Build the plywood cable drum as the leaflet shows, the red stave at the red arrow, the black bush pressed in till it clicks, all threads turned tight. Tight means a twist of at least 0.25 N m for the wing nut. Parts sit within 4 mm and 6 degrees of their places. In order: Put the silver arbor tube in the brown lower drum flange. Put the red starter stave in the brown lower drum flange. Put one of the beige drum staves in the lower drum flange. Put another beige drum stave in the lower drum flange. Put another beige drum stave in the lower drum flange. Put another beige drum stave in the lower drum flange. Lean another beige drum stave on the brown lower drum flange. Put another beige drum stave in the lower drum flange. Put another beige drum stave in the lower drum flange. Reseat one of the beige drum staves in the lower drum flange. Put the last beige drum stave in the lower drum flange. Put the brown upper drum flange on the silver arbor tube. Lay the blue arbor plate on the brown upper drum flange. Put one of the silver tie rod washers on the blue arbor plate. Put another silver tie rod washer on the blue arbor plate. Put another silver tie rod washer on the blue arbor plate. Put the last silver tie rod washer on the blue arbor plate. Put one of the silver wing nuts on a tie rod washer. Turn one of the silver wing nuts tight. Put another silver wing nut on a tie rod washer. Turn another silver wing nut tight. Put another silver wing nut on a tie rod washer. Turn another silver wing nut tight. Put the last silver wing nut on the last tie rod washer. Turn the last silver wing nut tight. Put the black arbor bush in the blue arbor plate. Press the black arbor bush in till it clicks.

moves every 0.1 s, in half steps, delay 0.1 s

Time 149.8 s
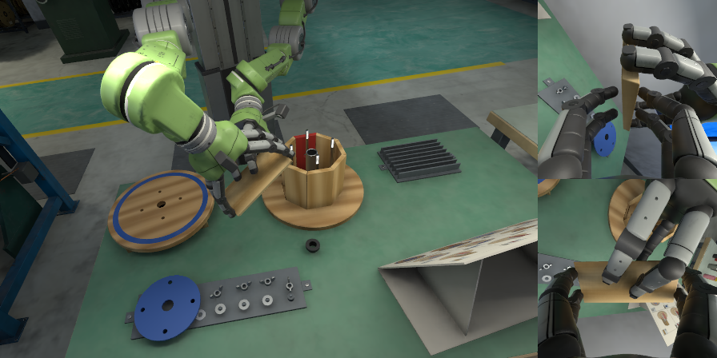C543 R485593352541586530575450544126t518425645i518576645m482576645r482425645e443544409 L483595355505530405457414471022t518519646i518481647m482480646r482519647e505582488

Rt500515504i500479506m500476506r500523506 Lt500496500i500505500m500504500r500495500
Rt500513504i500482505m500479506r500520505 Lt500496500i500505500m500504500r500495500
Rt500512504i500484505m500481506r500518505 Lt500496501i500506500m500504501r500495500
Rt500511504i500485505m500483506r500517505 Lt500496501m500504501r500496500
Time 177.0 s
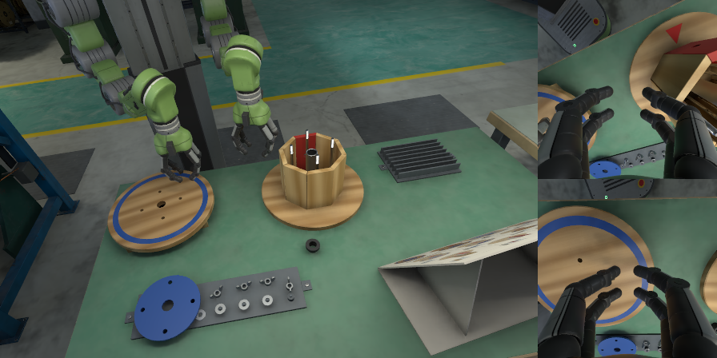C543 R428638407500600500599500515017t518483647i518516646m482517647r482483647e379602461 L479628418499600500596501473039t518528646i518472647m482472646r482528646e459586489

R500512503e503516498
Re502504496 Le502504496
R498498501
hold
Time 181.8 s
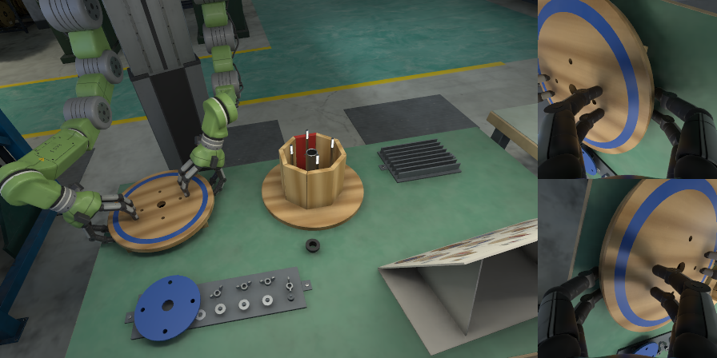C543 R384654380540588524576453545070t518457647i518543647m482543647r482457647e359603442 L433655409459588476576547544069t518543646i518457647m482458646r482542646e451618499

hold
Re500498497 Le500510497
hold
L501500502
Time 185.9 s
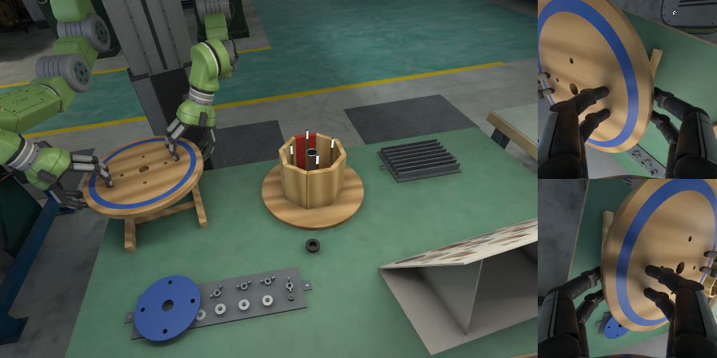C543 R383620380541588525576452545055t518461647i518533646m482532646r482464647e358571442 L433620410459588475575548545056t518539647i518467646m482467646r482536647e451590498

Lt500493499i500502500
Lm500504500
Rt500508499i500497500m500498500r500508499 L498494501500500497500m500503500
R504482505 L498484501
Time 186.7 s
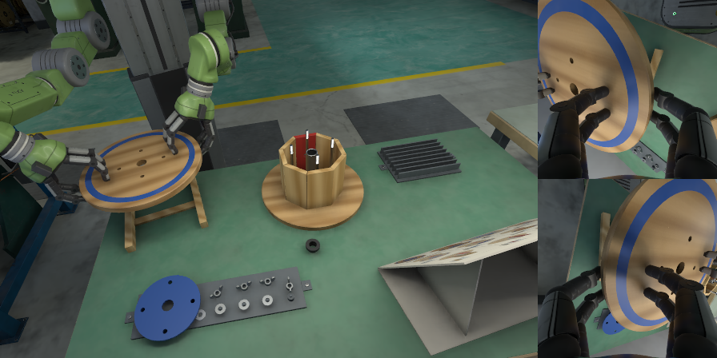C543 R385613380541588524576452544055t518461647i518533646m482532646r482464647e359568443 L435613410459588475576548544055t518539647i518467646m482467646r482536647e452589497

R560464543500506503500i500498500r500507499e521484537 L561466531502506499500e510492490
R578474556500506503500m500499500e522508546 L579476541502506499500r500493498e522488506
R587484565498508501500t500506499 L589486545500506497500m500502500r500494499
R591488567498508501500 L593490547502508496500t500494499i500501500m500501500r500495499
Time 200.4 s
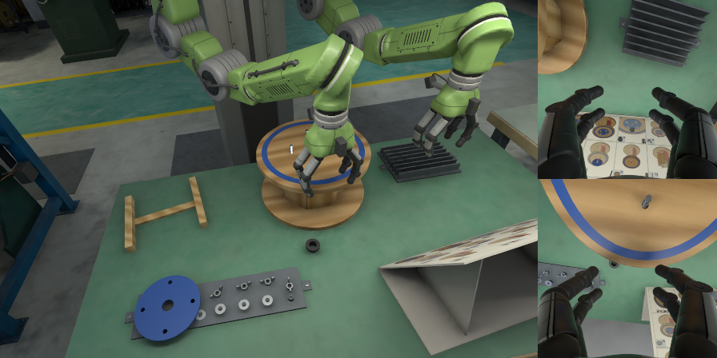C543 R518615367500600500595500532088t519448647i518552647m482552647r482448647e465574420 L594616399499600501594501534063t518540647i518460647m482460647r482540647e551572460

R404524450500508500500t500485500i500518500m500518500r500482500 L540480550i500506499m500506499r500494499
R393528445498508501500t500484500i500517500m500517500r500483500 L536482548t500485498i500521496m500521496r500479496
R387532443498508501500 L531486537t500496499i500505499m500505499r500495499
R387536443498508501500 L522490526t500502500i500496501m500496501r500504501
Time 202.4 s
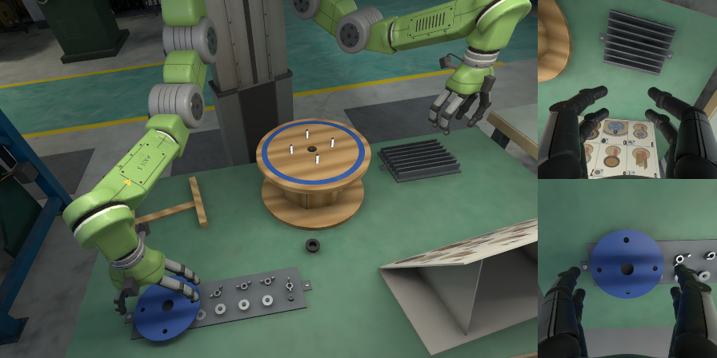C543 R430644322501600500599499514126t519426647i518574647m482574647r482426647e442579398 L604611410499600501594500534055t518536647i518464647m482464647r482536647e553569463

hold
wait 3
R502500503
hold
hold
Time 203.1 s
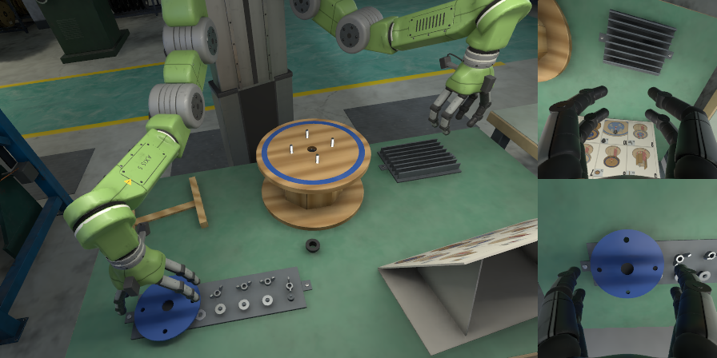C543 R430644322501600500599499514126t519426647i518574647m482574647r482426647e442579398 L604611410499600501594500534055t518536647i518464647m482464647r482536647e553569463

hold
Rt500498499i500501499m500501499r500499499
Rt500491495i500509495m500509495r500491495
Rt500482488i500519489m500519489r500481489
Rt500477483i500524484m500524484r500476484
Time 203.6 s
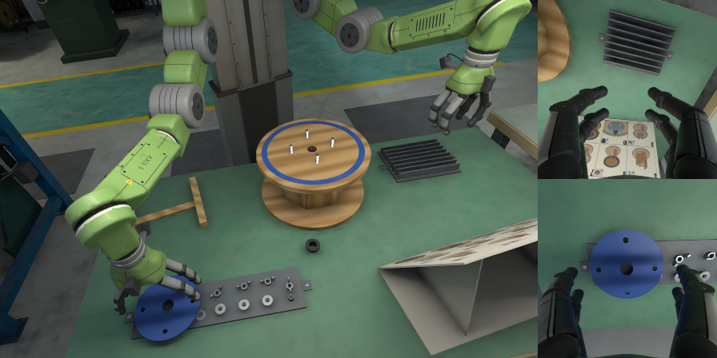C543 R430644322501600500599499514126t519417642i518583643m482582642r482417643e442579398 L604611410499600501594500534055t518536647i518464647m482464647r482536647e553569463

Rt500482485i500520486m500520486r500480486
hold
hold
hold
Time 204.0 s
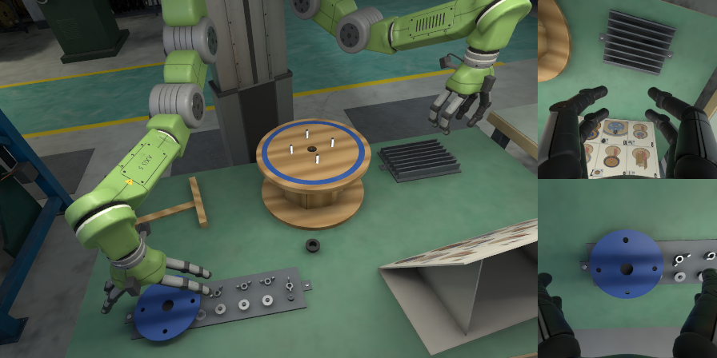C543 R430644322501600500599499514126t519399627i518602629m482602629r482398629e442579398 L604611410499600501594500534055t518536647i518464647m482464647r482536647e553569463

hold
R500518503t500505505i500494504m500494504r500507504
R500536503t500511509i500488507m500488507r500513507
R500546503t500511509i500488507m500487508r500512507
R498542501i500489507m500489508r500510507
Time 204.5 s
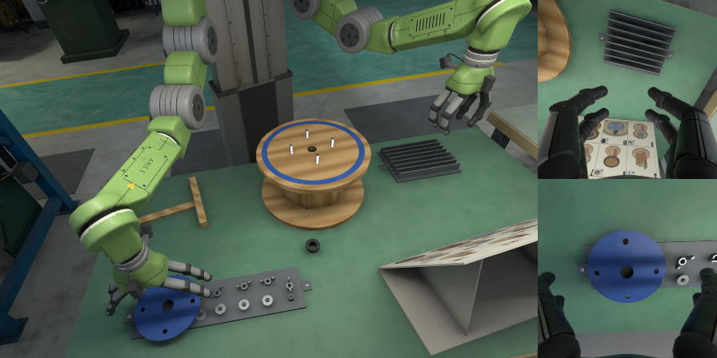C543 R430649322501600501599499514126t519407634i518594634m482594634r482407635e442580398 L604611410499600501594500534055t518536647i518464647m482464647r482536647e553569463

R500538503t500505504i500497502m500496503r500505504
R498530501t500504503i500496503m500496503r500504503
R500518503t500504502i500494504m500493504r500506503 L501500504
Rt500509504i500483508m500483508r500516507
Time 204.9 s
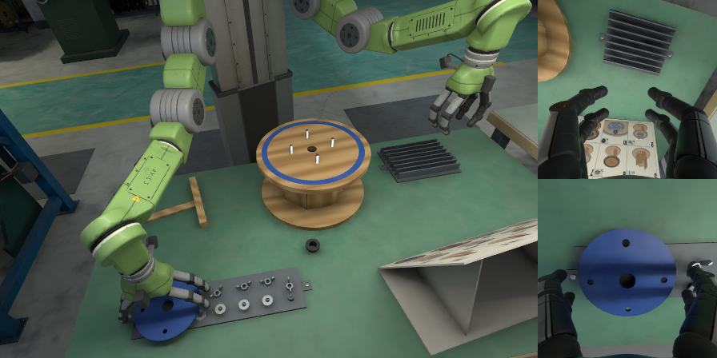C543 R430657322501600501599499514126t519414639i518587639m482586639r482414639e442582397 L604611410499600501594500534055t518536647i518464647m482464647r482536647e553569463

Rt500501501i500499501m500499500r500501500
Ri500504498r500496498
Rt500498500i500502500m500501500r500507503
Rt500506504i500492505m500492505r500496499
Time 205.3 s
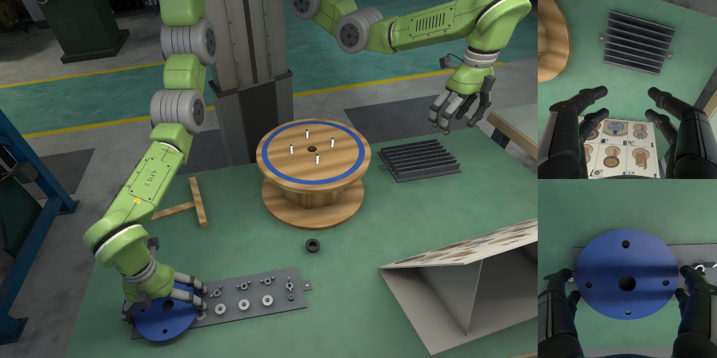C543 R430657322501600500599499514126t519416641i518583641m482582641r482418641e442582398 L604611410499600501594500534055t518536647i518464647m482464647r482536647e553570463

Rt500512506i500487505m500490505r500496498
Rt500514504i500487503m500490503
Rt500508502i500501500m500502499
Rt500511504i500480507m500480506r500523509
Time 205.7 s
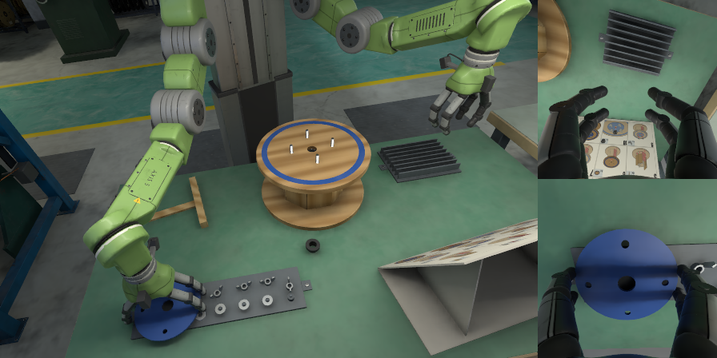C543 R430657323501600500599499514126t519424644i518575645m482575645r482416640e442582398 L604611410499600501594500534055t518536647i518464647m482464647r482536647e553570463

Rt500526507i500453507m500454507r500547511
Rt500540506i500432501m500433501r500564505
R498496501r500559503
R498482501t498541505i500436500m500437500
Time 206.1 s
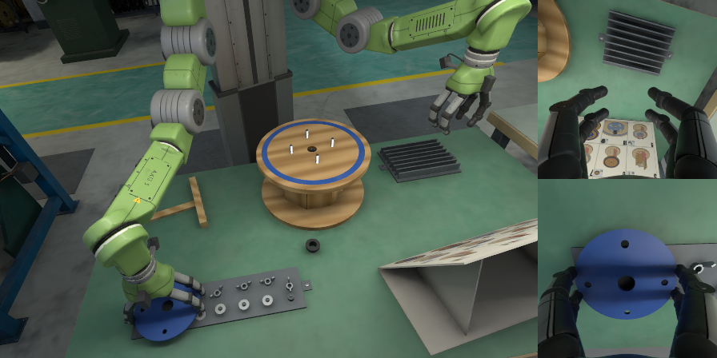C543 R430657322501600500599499514126t520425645i518572647m482572647r482424645e442582398 L604611410499600501594500534055t518536647i518464647m482464647r482536647e553570463

R501462502
R505440504 L500498503
R514428509
R539430518
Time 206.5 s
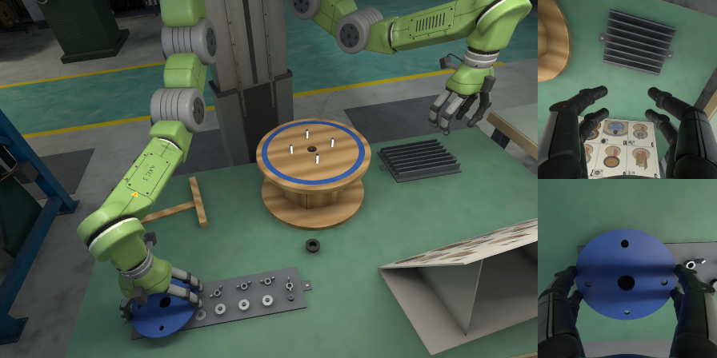C543 R430649323501600500599499514126t520425645i518572647m482572647r482425645e443580400 L604611410499600501594500534055t518536647i518464647m482464647r482536647e553569463

R562436529
R582446538i501438500m501439500r501558503
R593452543
R598456546i501439501m501440501r501557504
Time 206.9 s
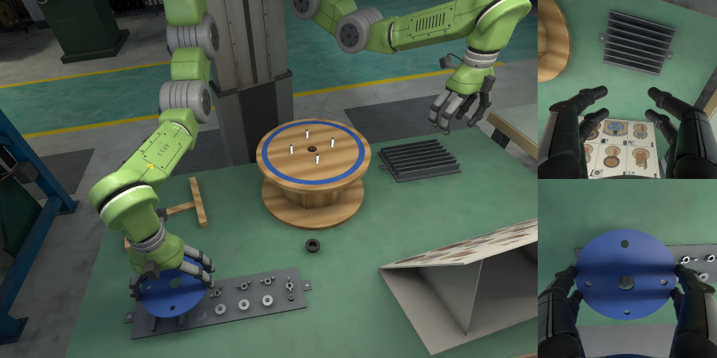C543 R444637329500600500599500514126t520425645i518572647m482572647r482425645e448580407 L604611410499600501594500534055t518536647i518464647m482464647r482536647e553569463

R598458546e525492533
R598458546t497540505i501439501m501440501r501556504e523488530 Le502500499
R597460549i501439501m501440501r501556504e521488527 Le502504499
R595462553i501440501m501441501r501556504
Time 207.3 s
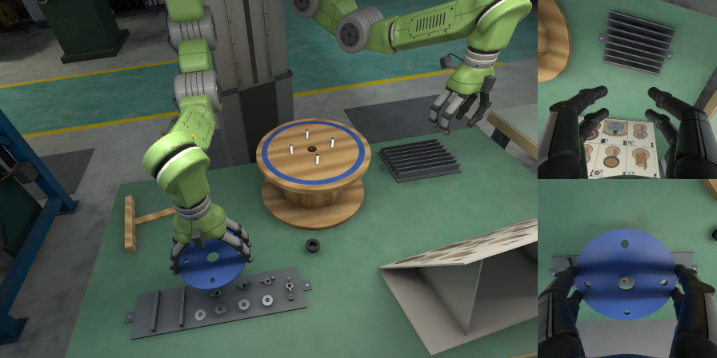C543 R464629338500600500599500514126t520425645i518572647m482572647r482425645e453579415 L604611410499600501594500534055t518536647i518464647m482464647r482536647e553570463

R592462556i501440501m501441501r501556504
R587462565i502440501m502441501r502556504
R578462576i502440501m502441501r502555504
R568464586i502440501m502441501r502555504
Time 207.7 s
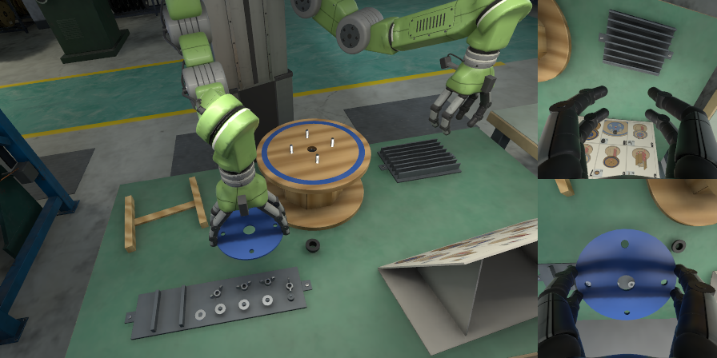C543 R483622350500600500599500514126t520425645i518572647m482572647r482425645e455577422 L604611410499600501594500534055t518536647i518464647m482464647r482536647e553570463

R560468593i502440501m502441501r502555504
R555470596i502440501m502441501r502555504
R552470596i502440501m502441501r502555504
R551470597i502440501m502441501r502555504
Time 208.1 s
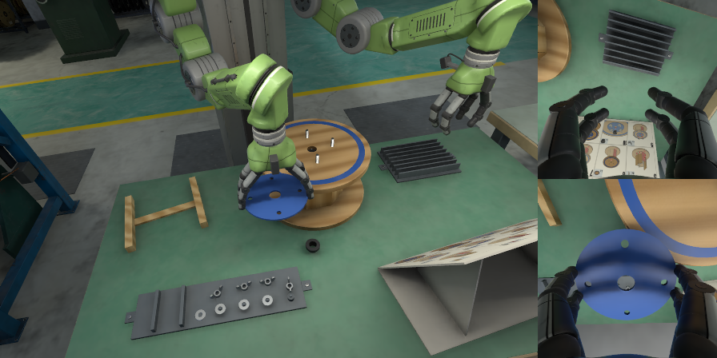C543 R495616369500600499599500514126t520425645i518572647m482572647r482425645e453576431 L604611410499600501594500534055t518536647i518464647m482464647r482536647e553570463

R552472599i502440501m502441501r502555504
R552472599i502440501m502441501r502555504
R552474599i502440501m502441501r502555504
R550478595i502440501m502441501r502555504
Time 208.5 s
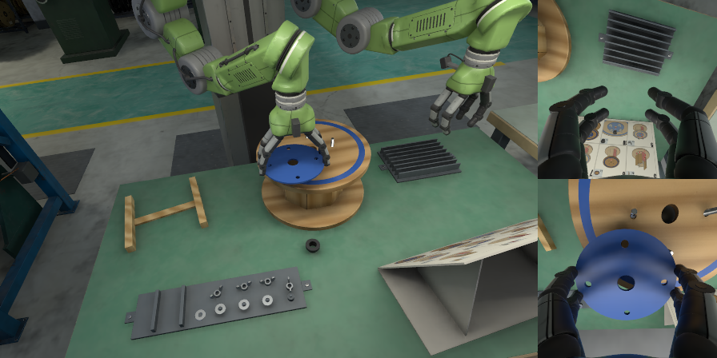C543 R507611389500600499599500514126t520425645i518572647m482572647r482425645e450575436 L604611410499600501594500534055t518536647i518464647m482464647r482536647e553570463

R545484589i502440501m502441501r502555504
R536496573i503440501m503441501r502555504
R528508557t497540505i503440501m503441501r503555504
R517520535i503441501m503441501r503555504
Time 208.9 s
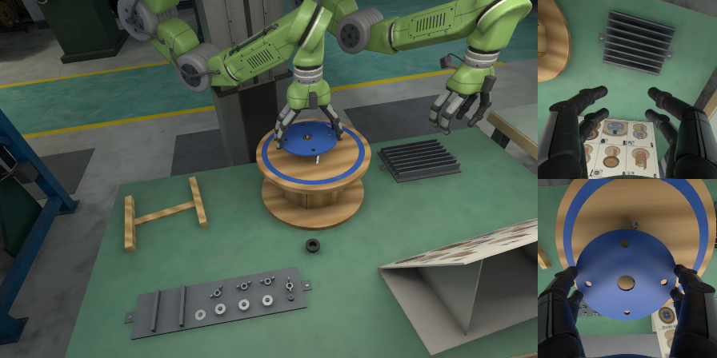C543 R515609406500600499599500514126t520425645i518572647m482572647r482425645e450575436 L604611410499600501594500534055t518536647i518464647m482464647r482536647e553570463

R506526518i503441501m503441501r503555504
R500520507i503441501m503441501r503555504
R500510503i503441501m503441501r503555504
Ri503441501m503441501r503554504
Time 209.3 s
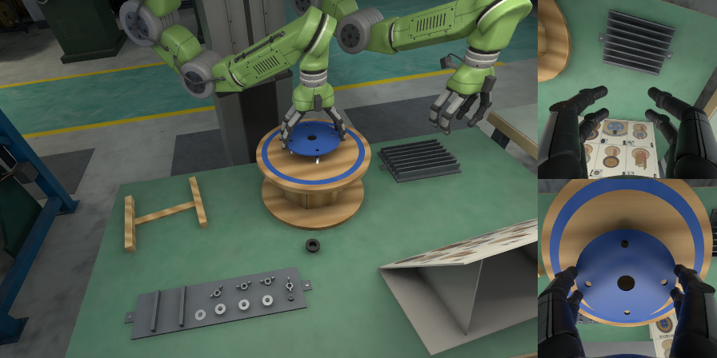C543 R517614409500600500599500514126t520425645i518572647m482572647r482425645e450579436 L604611410499600501594500534055t518536647i518464647m482464647r482536647e553570463

Ri503441501m503441501r503554504
Ri503441501m503442501r503554504
Ri503441501m503442501r503554504
Rt496540505i503441501m503442501r503554504
Ri503441501m503442501r503554504
Ri503441501m503442501r503554504
Ri503441502m503442502r503554505
Ri503441502m503442502r503554505
Ri503441502m503442502r503554505
Ri503441501m503441501r503554504
Ri503441501m503441501r503554504
R497496502i504441501m504441501r503554504
Ri504441501m504441501r503554504
R496498501i504441501m504441501r503554504
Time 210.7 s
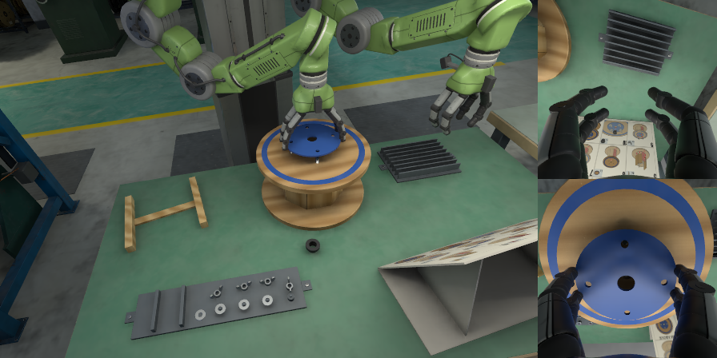C543 R517614409500600500599499514126t519425645i518572647m482572647r482424645e450580436 L604611410499600501594501534055t518536647i518464647m482464647r482536647e553570463

Ri504441501m504442501r503554504
Ri504441502m504442502r504554505
Ri504441502m504442502r504554505
R498500501501498502500t497541506i504441502m504442502r504554505
R500506500504498502500i504441501m504441501r504554504
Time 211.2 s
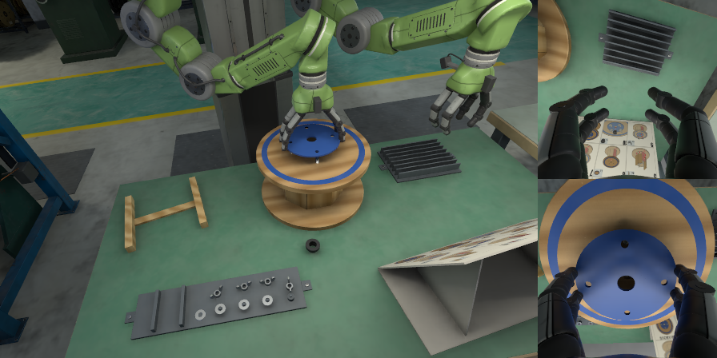C543 R517615409500600501599500515126t519425645i518572647m482572647r482424645e450580436 L604611410499600501594501534055t518536647i518464647m482464647r482536647e553570463

R500510500506498501500t497542505i504441501m504441501r504554504
R498512501i504441501m504441501r504555504
R498508501i504441501m504441501r504554504
R497508502i504441501m504441501r504554504
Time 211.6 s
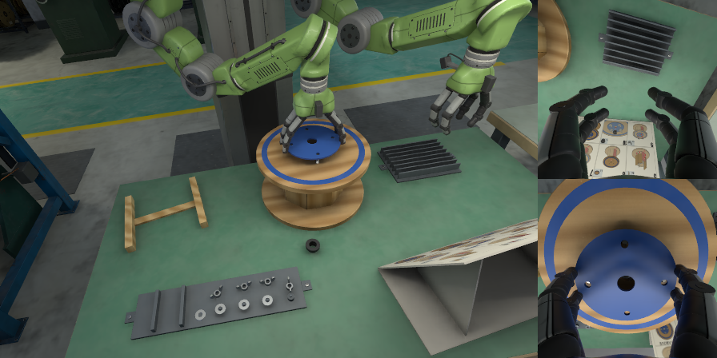C543 R517616409500600503599500516126t519424645i518572647m482572647r482424644e451580436 L604611411499600501594500534055t518536647i518464647m482464647r482536647e553570463

R497508502500500500500t497541506i504441502m504442502r504554505
Ri504442502m504442502r504554505
Ri504442502m504442502r504554505
R497506502i504441501m504442501r504554504
R497502502t497542505i504441501m504441501r504554504
R497500500i504441501m504441501r504554504
Ri504441501m504441501r504554504
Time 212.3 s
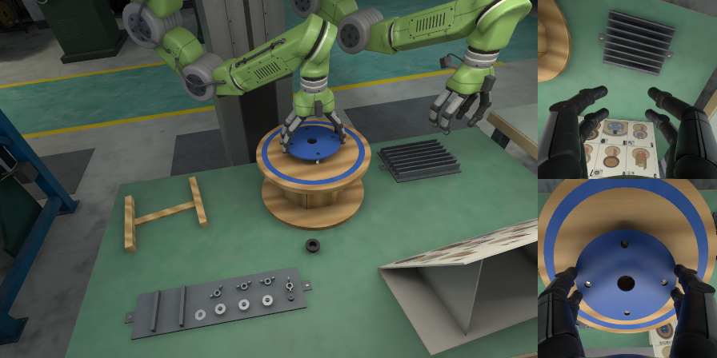C543 R517616409500600503599500516126t519424645i518572647m482572647r482424644e451580436 L604611410499600501594500534055t518536647i518464647m482464647r482536647e553570463

R497500500i504441501m504441501r504554504e500494500
R500500500i504441502m504442502r504554505e498490501 Le500500500
Ri504442502m504442502r504554505e498492501 Le500504500
R500500503i504442502m504442502r504553505
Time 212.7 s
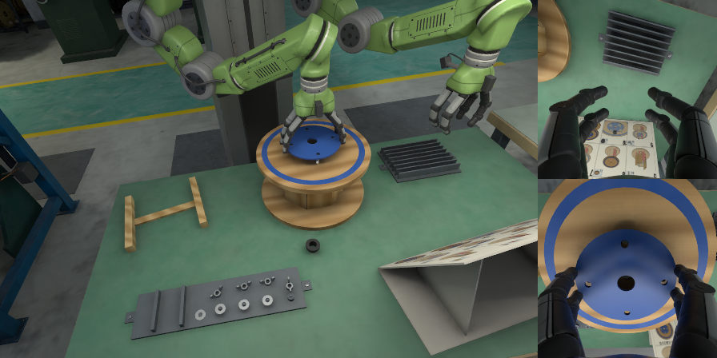C543 R518616409500600503599499516126t519424645i518572647m482572647r482424645e451579436 L604611411499600501594501534055t518536647i518464647m482464647r482536647e553570463

Ri504442502m504442502r504553505
R499500506i504442502m504442502r504553505
R496500505i504442502m504442502r504553505
R496500505i504442502m504442502r504553505
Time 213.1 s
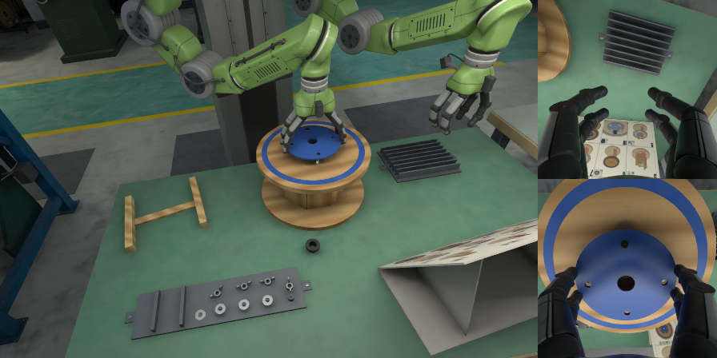C543 R518616409500600503599499516126t519425645i518572647m482572647r482424645e451579436 L604611410499600501594500534055t518536647i518464647m482464647r482536647e553570463

R495500504i504442502m504442502r504553505
Ri504442502m504442502r504553505
R494498499i504442502m504442502r504553505
Ri504443502m504443502r504552505
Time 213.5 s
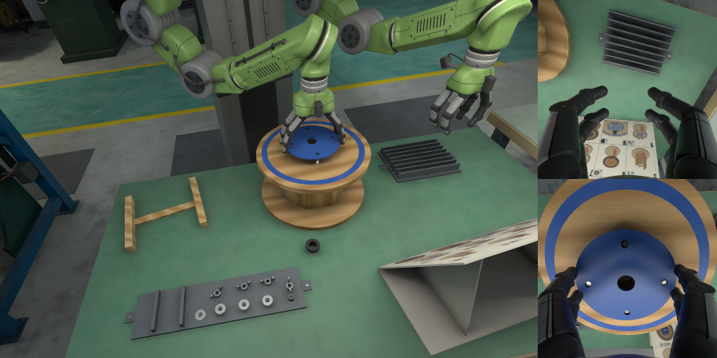C543 R517617409499600503599500516126t519425645i518572647m482572647r482424645e450579436 L605611410499600501594501534055t518536647i518464647m482464647r482536647e553570463

R496496498t497541506i504443502m504443502r504551505
R498496497i504444502m504444502r504551505
Rt497540505i504444502m504444502r504550505
R499496496t497542506i504443502m504443502r504552505
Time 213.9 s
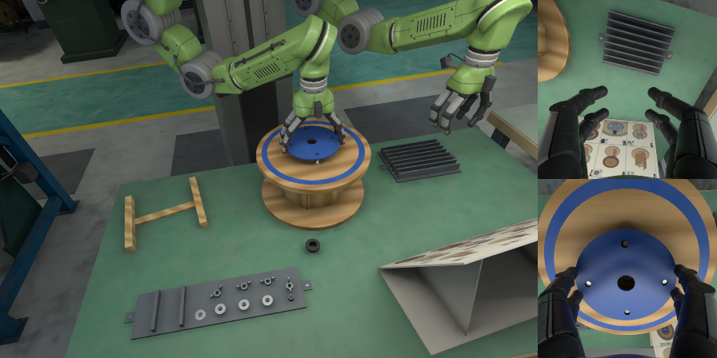C543 R517617409500600503599500515126t519425645i518572647m482572647r482425645e450579436 L605611411499600501594501534055t518536647i518464647m482464647r482536647e553570463

R500498497i504442502m504442502r504553505
R499498498i504442502m504442502r504553505
R500500500t496543505i504442501m504442501r504553504
R500502500t496544505i504441501m504441501r504554504
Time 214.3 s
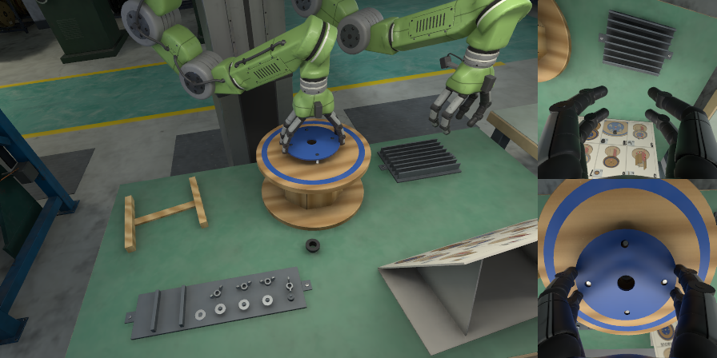C543 R517617409500600503599500515126t519424645i518572647m482572647r482424645e450579436 L604611411499600501594501534055t518536647i518464647m482464647r482536647e553570463

R500502500i504441501m504441501r504554504
Rt497543505i504441501m504441501r504554504
Ri504441501m504441501r504554504
Ri504441501m504441501r504553504
Ri504442501m504442501r504553504
R497498500i504442501m504442501r504553504
R497504500i505442502m504442502r504553505
